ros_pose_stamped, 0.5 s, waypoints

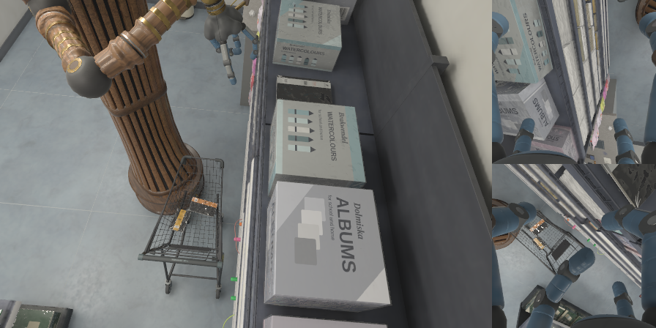R 605 154 1741, 26 24 -94, 71 -71 2, 162, tips 0 -75 179, 59 1 179, 0 107 179, 19 0 147. L 357 332 1897, 28 17 -94, -15 -96 -22, 195, tips 0 110 179, 110 0 179, 0 -110 179, -110 0 179. Camera 1233 -412 2462, -34 38 -86, 65 75 7
right_pose: {position: {x: 0.6048, y: 0.1538, z: 1.7406}, orientation: {x: -0.908, y: -0.378, z: -0.170, w: 0.060}}
right_gripper: {position: 0.1623}
right_thumb: {thumb_x: 0.0000, thumb_y: -0.0745, thumb_z: 0.1786}
right_index: {index_x: 0.0592, index_y: 0.0005, index_z: 0.1790}
right_middle: {middle_x: -0.0002, middle_y: 0.1073, middle_z: 0.1790}
right_ring: {ring_x: 0.0185, ring_y: 0.0000, ring_z: 0.1469}
left_pose: {position: {x: 0.3575, y: 0.3316, z: 1.8971}, orientation: {x: -0.981, y: 0.092, z: -0.135, w: 0.100}}
left_gripper: {position: 0.1954}
left_thumb: {thumb_x: 0.0000, thumb_y: 0.1098, thumb_z: 0.1788}
left_index: {index_x: 0.1099, index_y: 0.0000, index_z: 0.1788}
left_middle: {middle_x: 0.0000, middle_y: -0.1099, middle_z: 0.1788}
left_ring: {ring_x: -0.1099, ring_y: 0.0000, ring_z: 0.1788}

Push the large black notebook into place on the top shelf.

finished: true
